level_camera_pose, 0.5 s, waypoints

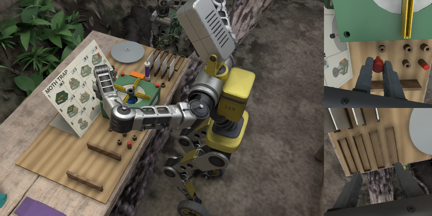R 34 1072 1476, 0 100 0, -92 0 39, 55. L -222 1113 961, 1 100 0, 79 -1 -62, 18. Base. Camera 1289, 2 76 65, 100 -3 0
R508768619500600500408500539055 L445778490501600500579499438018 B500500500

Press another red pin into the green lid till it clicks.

L437777505500600500578500438000
